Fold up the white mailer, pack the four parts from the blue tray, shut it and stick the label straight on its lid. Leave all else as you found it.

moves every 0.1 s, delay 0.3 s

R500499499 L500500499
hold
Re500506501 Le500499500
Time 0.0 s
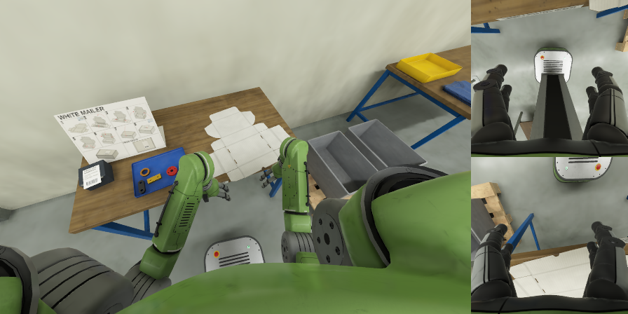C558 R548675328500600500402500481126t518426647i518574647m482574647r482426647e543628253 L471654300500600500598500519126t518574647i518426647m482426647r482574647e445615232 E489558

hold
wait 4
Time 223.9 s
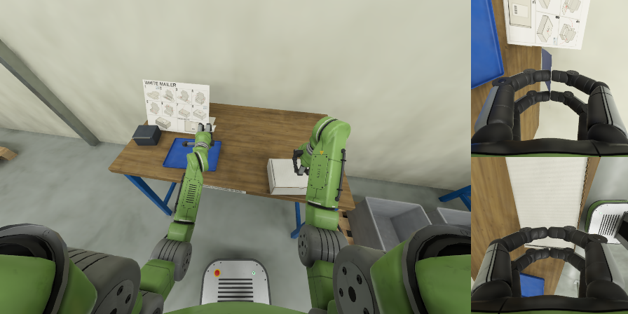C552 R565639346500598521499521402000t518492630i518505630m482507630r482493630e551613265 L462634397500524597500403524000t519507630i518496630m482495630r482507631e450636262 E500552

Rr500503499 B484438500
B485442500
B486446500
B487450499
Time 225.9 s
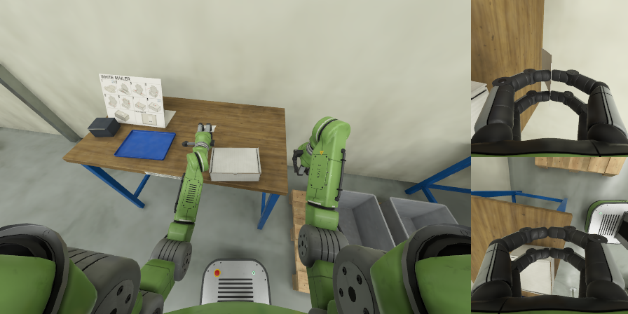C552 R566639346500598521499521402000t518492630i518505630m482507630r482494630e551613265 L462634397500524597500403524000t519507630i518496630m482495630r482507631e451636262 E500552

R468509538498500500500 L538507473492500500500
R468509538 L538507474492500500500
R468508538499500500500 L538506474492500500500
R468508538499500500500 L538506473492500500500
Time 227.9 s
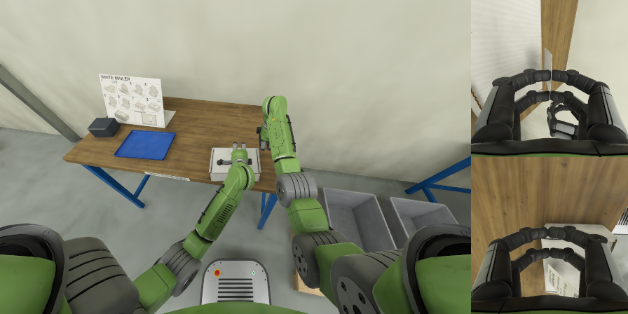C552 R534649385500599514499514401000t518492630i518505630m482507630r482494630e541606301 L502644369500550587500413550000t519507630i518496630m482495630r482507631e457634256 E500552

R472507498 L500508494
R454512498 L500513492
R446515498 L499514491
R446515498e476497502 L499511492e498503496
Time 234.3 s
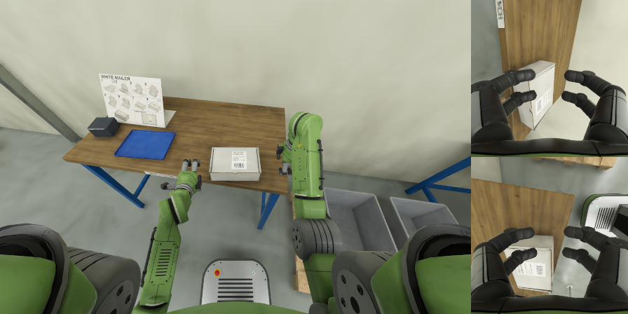C552 R550641349500599514499514401040t518472631i518528631m482528631r482472631e547610270 L455639342500550587500413550039t519528631i518473631m482472631r482527631e443633215 E500552

hold
hold
hold
hold
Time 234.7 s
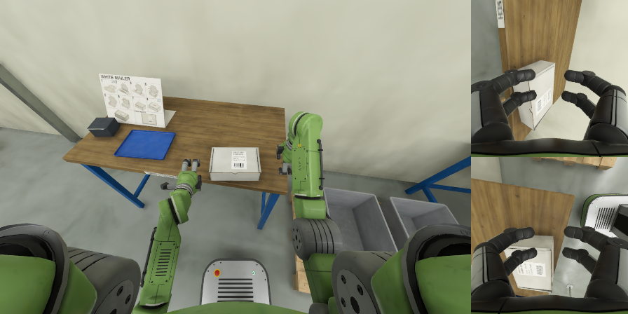C552 R550641349500599514499514401040t518472631i518528631m482528631r482472631e547610270 L455639342500550587500413550039t519528631i518473631m482472631r482527631e443633215 E500552

hold
hold
hold
hold
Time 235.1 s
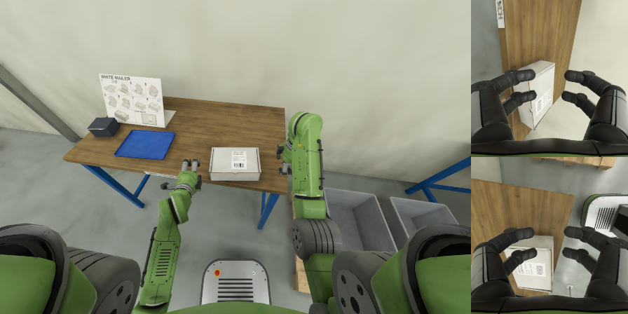C552 R550641349500599514499514401040t518472631i518528631m482528631r482472631e547610270 L455639342500550587500413550039t519528631i518473631m482472631r482527631e443633215 E500552

done
